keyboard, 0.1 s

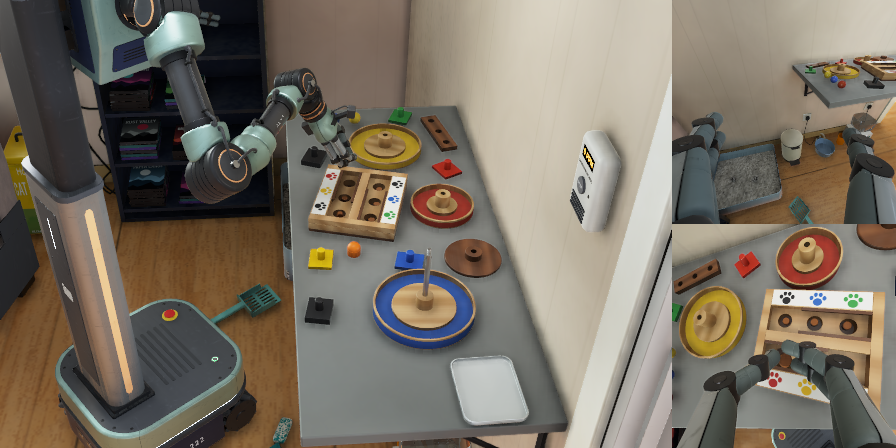R 30 1084 1595, 48 86 17, 0 19 -98, 6, tips 0 -13 145, 12 6 146, -12 15 146. L -366 1075 2198, 93 34 -14, -17 8 -98, 126, tips 0 75 145, 12 -74 147, -12 -74 147. Base. Camera 1213, 0 63 78, 100 0 0

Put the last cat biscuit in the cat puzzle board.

R> w1 x3 B 11 8 -0.5
